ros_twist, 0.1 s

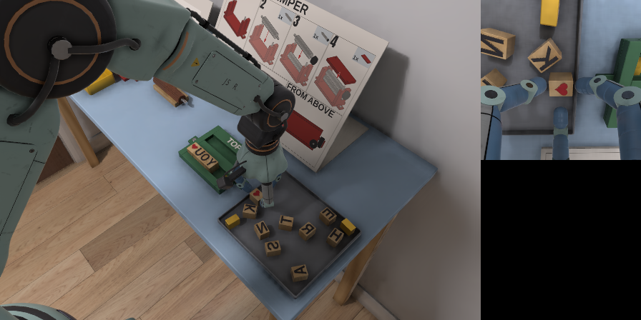R 470 -24 30, 0 0 -100, 51 86 0, 37, tips 0 -27 146, 23 14 146, -23 13 146. Base. Camera 158 -330 687, 40 47 -79, 74 -67 -3

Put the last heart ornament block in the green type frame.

twist: {linear: {x: 0.000, y: 0.000, z: 0.000}, angular: {x: 0.00, y: 0.00, z: 0.00}}
gripper: {position: 0.029}
thumb: {thumb_x: 0.000, thumb_y: 0.025, thumb_z: 0.000}
index: {index_x: -0.015, index_y: -0.010, index_z: 0.000}
middle: {middle_x: 0.021, middle_y: -0.011, middle_z: -0.001}
cmd_vel: {linear: {x: 0.000, y: 0.000}, angular: {z: 0.00}}
